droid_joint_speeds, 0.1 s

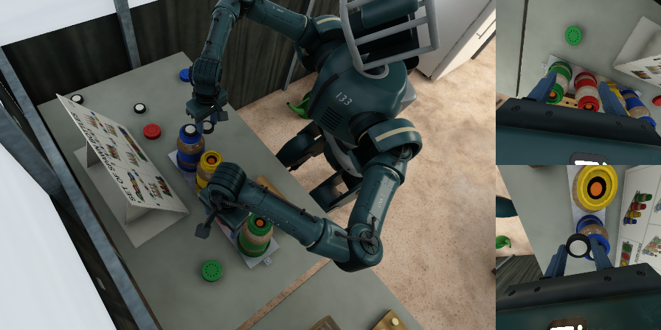R joints 113 17 -104 84 113 -87 126, 474 -40 221, -1 -1 -100, 88 48 -2, 42. L joints 99 47 -82 85 95 -106 -110, 508 276 241, 0 0 -100, 52 -86 0, 76. Torso joints 352. Base. Camera 616 550 996, -24 -47 -85, -95 28 12

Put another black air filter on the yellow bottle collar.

[-0.01, -0.67, 0.04, -0.70, 0.13, -0.08, -0.01, 0.65, 0.03, -0.01, 0.01, -0.02, 0.01, -0.03, 0.00, 0.31, -0.014, 0.000, 0.000, 0.00]
